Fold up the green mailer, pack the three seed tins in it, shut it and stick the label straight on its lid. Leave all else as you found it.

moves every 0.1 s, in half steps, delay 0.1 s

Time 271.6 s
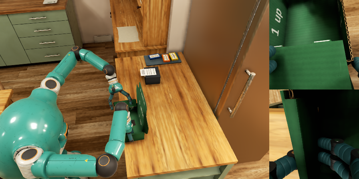C545 R486759405517597485485517597007t500488643i512513646m488512645e464702340 L471746458529576441405529490110t500564645i512437647m488437646e394699539

R503496499512498503500t500497500i500504500m500504500
Rt500496500i500505500m500505500
Rt500487501i500513500m500514501 Lm500517503
R500502500502500501500t500482501i500517500m500517501
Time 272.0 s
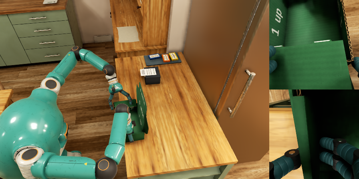C545 R487758406516598492484511598015t500484644i512517646m488516645e464702336 L471746458529576441405529490110t500564645i512437647m488437646e394699539

Rt500485501
Rt500491501m500509500
R503496499503500502500m500504500
R503464495518498508500
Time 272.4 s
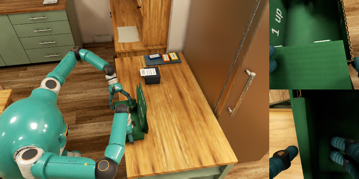C545 R486758406515599493484510598048t500467645i512532646m488532646e464702336 L471746458529576441405529490110t500564645i512437647m488437646e394699539

R501434487535498516500t500499500
R498432480542498523500
R498448476542496527500
R504470463528498519500
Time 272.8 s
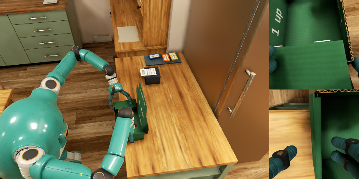C545 R486745403502598518483483597049t500466645i512533646m488533646e461701325 L471746458529576441405529490110t500564645i512437647m488437646e394699539

R506490455513500510500
R504508470
R503518490
R503526499500500500500
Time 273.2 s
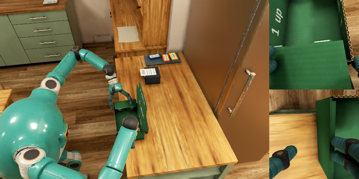C545 R486744396495596527484473595050t500466645i512533646m488533646e458704314 L471746458529576441405529490110t500564645i512437647m488437646e394699539

R502526501 Lm500518504
R501520498e499502497
hold
Ri500499501 Lm500518503
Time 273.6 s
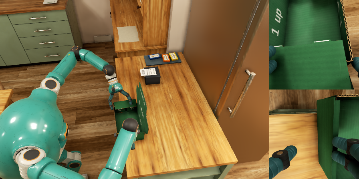C545 R487746396496596529484471594051t500466645i512534646m488534646e457705313 L470746458529576441405529490110t500564645i512437647m488436647e394699539

R502518501m500499501
Ri500498502 L497516498t500496501i500504500m500512502
L494502499t500488501i500511500m500513500
L491486507498506508500i500511500m500511500
Rm500499501 L487470537489522503500t500495500i500511500m500511500
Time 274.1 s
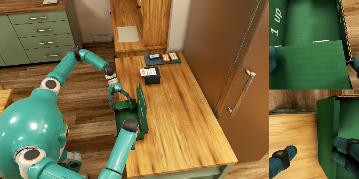C545 R487746396495595530484470594050t500466645i512534646m488533646e457705313 L470746458528576442404528490104t500560646i512441647m488437647e394699539

L486462566481538493500t500507500i500511500m500511500
Ri500497501 L491476567479546476500i500511500m500511500
L500496551483548458500i500512500m500511500
L507510539489546447500i500512500m500511500
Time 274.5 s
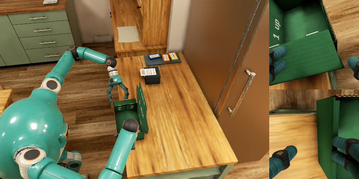C545 R487745396495595530484470594050t500466645i512533646m488533647e457705313 L467739468518567428407535509090t500561646i512455647m488453647e388699541

L511516532491544441500i500512500m500512500
L516520516495540439500i500512500m500512500
L521520503498538436500i500507500m500512500
L527520493499536434500i500506500m500506500
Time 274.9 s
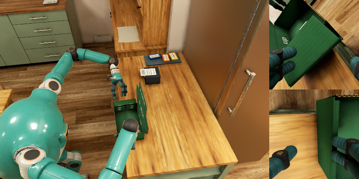C545 R487745396495595530484470594050t500466645i512533646m488533647e457705313 L469741475519554418436570532079t500563646i512469647m488466647e385704542

L529520487499536434500i500504500m500506500
L528520484500534433500t500481500i500507498m500506498e521568492
L528516484500530437500t500488500i500502500m500503500e522574487
L520506482499518462500t500483499m500501500
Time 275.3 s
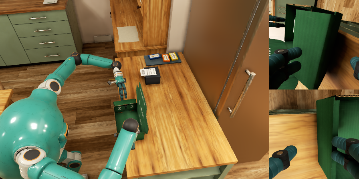C545 R487745396495595530484470594050t500466645i512533646m488533647e457705313 L474745472521544413487590542068t500560646i512475647m488475647e389716541

L512494479503506488500t500487499
L506490478513500501500t500488500
L506492478523498504500t500488500
L506494478527496505500t500488500
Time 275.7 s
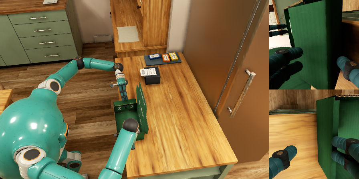C545 R487745396495595530484470594050t500466645i512533646m488533647e457704313 L477745468521544412505589546048t500540645i512476647m488476647e393720539

L505496475529494506500t500496499i500505499m500505499
Ri500497501 L506498474534494506500
L506500474535494507500t500497499i500508499m500508499
L507502476534494506500i500506499
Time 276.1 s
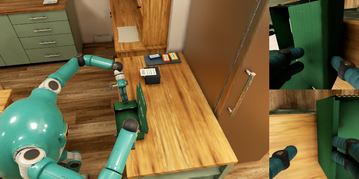C545 R487745396495595530484470594050t500466645i512533646m488533647e457704313 L478744463521563425500577564038t500534645i512479646m488479646e397713538

L506504478532496505500
L505508484529496506500t500496500i500504500m500503500e537478480
L503514490527496505500m500503500e532478482
Rm500501500 L503518495527496505500t500497500i500504500m500503500
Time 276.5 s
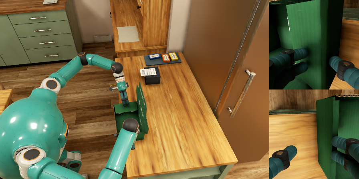C545 R487745396495595530484470594050t500466645i512533647m488533647e457704313 L479745459521580443495559581029t500530645i512484646m488484646e405708534

L503520495527496505500t500497500m500503500
L503520495525496505500t500497500i500504500m500503500
L505518496523496504500
Li500503500m500501500
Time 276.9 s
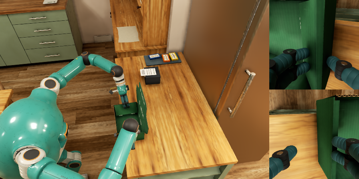C545 R487745396495595530484470594050t500466645i512534647m488533647e457704313 L479748458519590461491541591023t500527645i512486646m488487646e412706530

Lt500501500i500501500
Lt500502501m500499501
hold
Lt500499500i500487500m500486500
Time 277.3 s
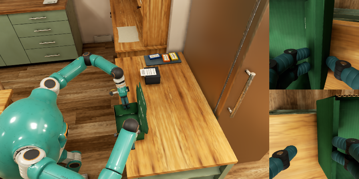C545 R487745396495595530484470594050t500466645i512534646m488533647e457704313 L479749458519592467490536593022t500527645i512487646m488488646e414705529

Lt500498500i500485500m500487500
Ri500496501 L501508498508500502500t500499500i500484500
L504516493523498504500t500501500i500489499
L504522489534496506500t500501500
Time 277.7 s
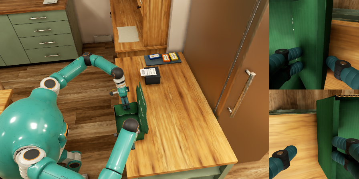C545 R487745396495595530484470594050t500466645i512533646m488533646e457704313 L479750458518593469489534594035t500526645i512473646m488476646e415705528

L505524491535494507500i500501500
L504524493535494507500t500497500i500502501m500502500
L505522496538494506500t500494499i500505500m500505499
L505518496536494505500
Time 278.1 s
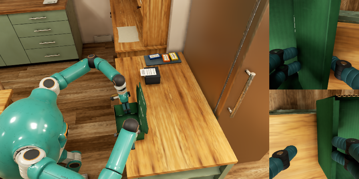C545 R487745396495595530484470594050t500466645i512533646m488533647e457704313 L480755456515599494485509598038t500527645i512469646m488474646e425704519

Ri500496502m500500501 L503516495534496506500t500494498i500505499m500505499
L502512497525498505500t500494499i500504500m500504500
L503506499512498503500t500495499m500502500
Lt500497499i500501500
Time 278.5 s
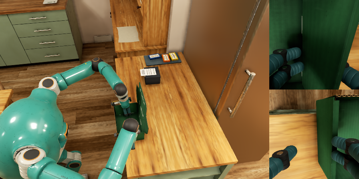C545 R487745396495595530484470594050t500466645i512533647m488533647e457704313 L480757456511598518482484597030t500523645i512474646m488479645e433703509

Ri500496501 L501504498t500499500i500499500m500499500
Li500498500
Rm500501499 Lt500494499i500502500m500503500
L502502501t500489497i500506499m500507499
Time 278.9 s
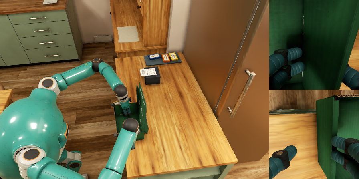C545 R487745396495595530484470594050t500466645i512533647m488533647e457704313 L480758456510597520481482597030t500523645i512474646m488478646e434703509

L502500501496502500500t500488496i500507498m500507498
Ri500497500 L502500501489502498500t500486496i500508498m500509498
L502498501485502498500t500486496i500507499m500509498
L502498501483502497500t500486495i500506499m500508498
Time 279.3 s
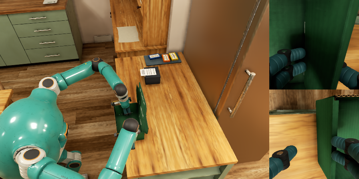C545 R487745396495595530484470594050t500466645i512533647m488533646e457704313 L480758457511598517482486597021t500519644i512481644m488482645e432704511

L501498498481502496500t500485495i500506499m500508498e479498527
L501498498483502497500t500485494i500506499m500508498
L501498498483504497500t500484494i500506499m500508498
Rm500499500 L501498498481504496500t500484493i500505498m500508497
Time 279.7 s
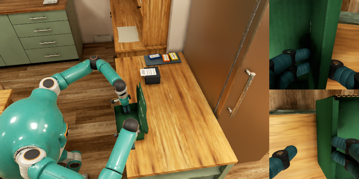C545 R487746397495595530484470594050t500466645i512532646m488533646e457705313 L480757458513599505483497598009t500514644i512488644m488488644e428704516

Ri500498502m500500501 L501498498481504496500t500483493i500505498m500508497
Ri500499502 L501498498483504497500t500483493i500506498m500509497
Rm500500501 L501498498483502497500
L501498498482502499500t500483492i500509497m500511496
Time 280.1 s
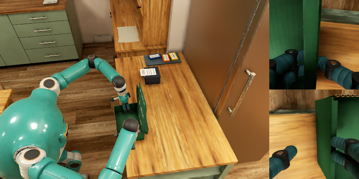C545 R487745396495595529484470594049t500466645i512532646m488533647e457705313 L479757459515599493485509598004t500511643i512489643m488490645e423705521

Ri500500502 L501498498482502499500t500481491i500510496m500513495
L500498500481504496500i500512495m500514494
L500498500481504496500t500480490m500515493
Ri500501502 L500500500483502497500t500481490i500513494
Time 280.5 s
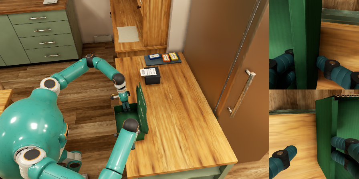C545 R487745396495595530484470594049t500466645i512532646m488533647e457705313 L479757459517597481487522597004t500510643i512489644m488489646e418707526

Rm500499500 L500498500488502497500
hold
L501498498496500500500
Ri500501502 Lt500482491i500515493
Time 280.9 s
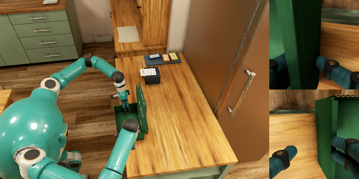C545 R487745396495595530484470594050t500466645i512532646m488533647e457705313 L479757459518595473489529595004t500510643i512488645m488489646e415708528

hold
Ri500502502 L503500499509500501500t500486494i500512494m500513495
L503502499526498504500t500489495i500510495m500511495
L504504498538494506500t500491496i500509495m500510496
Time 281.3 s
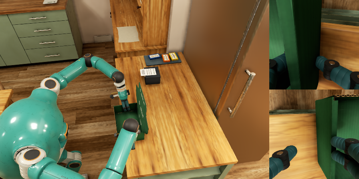C545 R487745396495595530484470594050t500466645i512532646m488533647e457705313 L479757459518595475488528595004t500510643i512488645m488489646e416707528

Ri500502502m500498499 L504508498544492508500t500492497i500508496m500509496
Ri500502502 L504510498544492508500t500493497i500507497m500508497e555480442
L504514498544494508500t500493498m500507498
Rm500501500 L504514500535494507500i500505498m500506498
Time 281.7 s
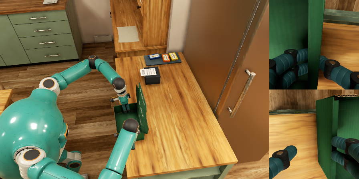C545 R487745396495595529484470594049t500466645i512533647m488532646e457704313 L479757459514599505483498599004t500511644i512489643m488489645e427704517

L503512502519496504500m500505499
Li500503499m500504499
L503512507
Lt500492497
